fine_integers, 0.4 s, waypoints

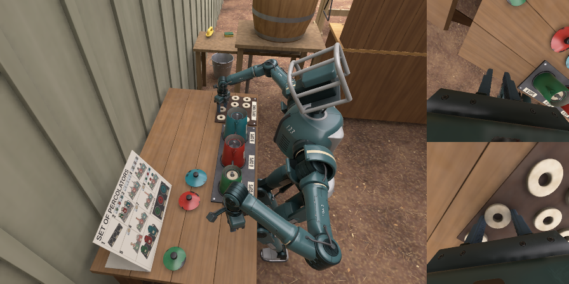R 453 -501 16, 0 -1 -100, -58 -81 1, 54. L 331 429 223, 1 0 -100, 36 -93 0, 24. Base. Camera 347 860 1103, 8 -69 -72, -99 -12 0
45287,-50130,1559,29862,-9559,-1,5429,33061,42913,22258,30856,5784,114,2353,0,0,0

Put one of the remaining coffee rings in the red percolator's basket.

43372,-41595,14775,29863,-9556,2,5029,33056,42916,22259,30855,5785,114,2412,0,-11,0
